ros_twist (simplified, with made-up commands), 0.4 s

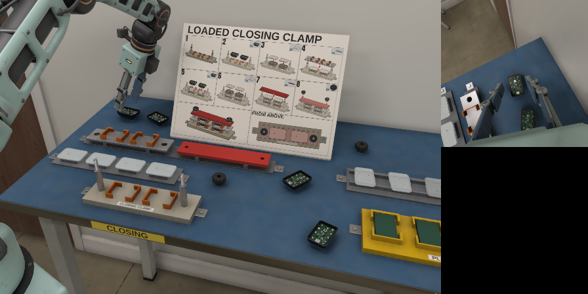R 614 358 60, -7 40 -91, 98 17 0, 58. Base. Camera -45 -455 549, 68 50 -54, 59 -81 0

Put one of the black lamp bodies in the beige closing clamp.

twist: {linear: {x: 0.000, y: 0.001, z: -0.013}, angular: {x: 0.00, y: 0.00, z: 0.02}}
gripper: {position: 0.058}
cmd_vel: {linear: {x: 0.000, y: 0.000}, angular: {z: 0.000}}
